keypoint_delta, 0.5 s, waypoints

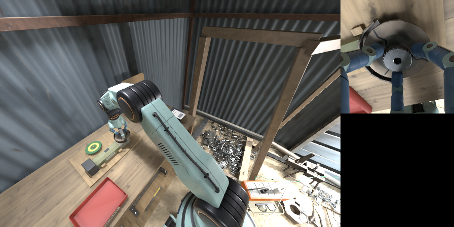R -324 606 473, 0 100 0, 100 0 9, 42, tips 0 -29 147, 26 15 147, -25 15 146. Base. Camera 720, 0 67 74, 100 0 0

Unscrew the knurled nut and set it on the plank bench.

R500500500523501495477501505t500507500i494496499m505497499
